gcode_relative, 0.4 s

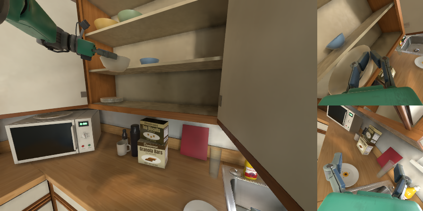R 480 -123 258, 52 85 -7, 83 -47 31, 116. L 535 432 687, 76 -62 -19, -64 -69 -34, 4. Base. Camera 129 37 546, 91 39 -17, 39 -92 0

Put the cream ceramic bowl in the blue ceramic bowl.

T1 G91 G1 X-0.1 Y-0.4 Z36.0
T2 G91 G1 X0.6 Y0.0 Z36.4 A0.0 B0.0 C0.0 S0.0
